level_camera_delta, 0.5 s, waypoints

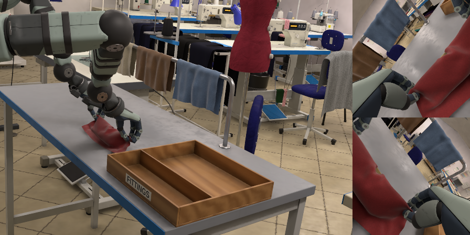R -103 490 1311, 8 99 7, 76 -11 64, 0, tips 14 37 102, 17 50 105, 3 49 104, -11 46 102. L -224 490 1479, 9 99 5, -84 10 -53, 0, tips 13 -37 103, 17 -49 105, 4 -47 105, -10 -43 102. Base. Camera 1354, 3 30 95, 100 -9 0

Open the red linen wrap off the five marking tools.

R502496500501500498500t501507497i500495498m500498499r500500500 L501496501501500498500t501491497i500508497m499502499r500500500 B500500500
